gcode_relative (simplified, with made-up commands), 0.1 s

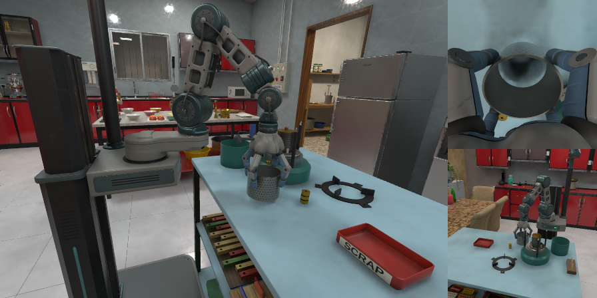R 430 -183 75, 0 0 -100, 86 51 0, 106, tips 0 -61 157, 62 0 157, 0 63 157, -63 0 157. Base. Camera 72 -758 374, 33 90 -29, 94 -34 2

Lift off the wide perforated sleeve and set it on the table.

G91 G1 X0.0 Y0.0 Z-3.2 A0.0 B0.0 C0.0 S90.7
